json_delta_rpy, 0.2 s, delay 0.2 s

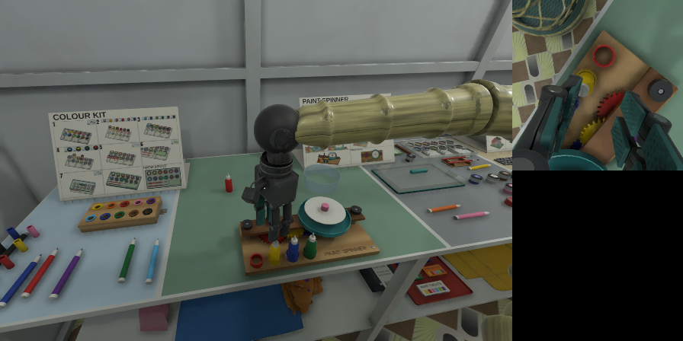R 485 -134 924, 0 1 -100, 95 30 0, 43. Base. Camera 137 -20 1305, 82 -18 -54, -21 -98 0

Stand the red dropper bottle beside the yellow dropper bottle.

{"arm": {"position": {"x": 46.3, "y": 11.3, "z": -1.2}}}
